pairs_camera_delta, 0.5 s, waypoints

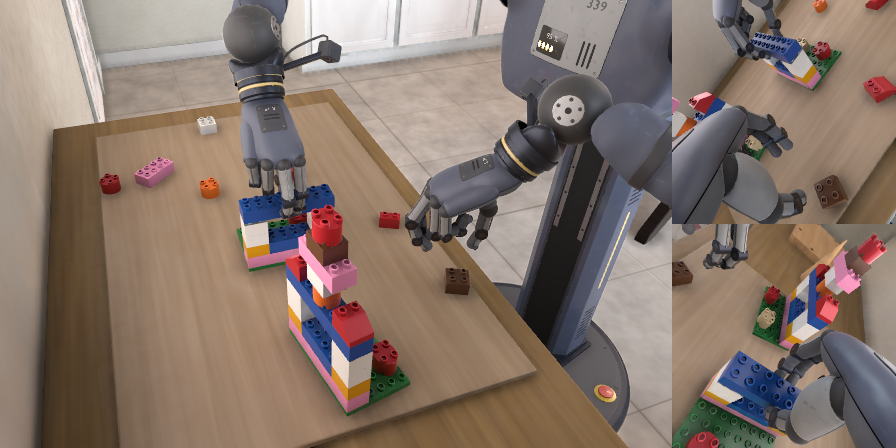R -66 -33 793, -2 80 61, 30 58 -76, 25, tips 15 26 124, 23 66 125, 6 66 124, -10 42 56, -22 42 51. L 147 19 747, -1 79 62, 100 5 -5, 44, tips 15 -17 124, 23 -76 125, 6 -76 125, -10 -40 66, -21 -39 59. Base. Camera 576, 1 -79 -62

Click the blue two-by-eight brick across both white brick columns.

R: position x=+0 y=-1 z=-1 rotation rx=+0.8 ry=-0.3 rz=-0.6 grip=+9 thumb thumb_x=+0 thumb_y=-5 thumb_z=+0 index index_x=+0 index_y=+5 index_z=+0 middle middle_x=+0 middle_y=+5 middle_z=+0 ring ring_x=+0 ring_y=-1 ring_z=+1 little little_x=+0 little_y=+0 little_z=+0 | L: position x=-1 y=+1 z=-1 rotation rx=+0.1 ry=+0.2 rz=+0.5 grip=+1 thumb thumb_x=+0 thumb_y=+0 thumb_z=+0 index index_x=+0 index_y=-1 index_z=+0 middle middle_x=+0 middle_y=+1 middle_z=+1 ring ring_x=+0 ring_y=+0 ring_z=+0 little little_x=+0 little_y=+0 little_z=+0
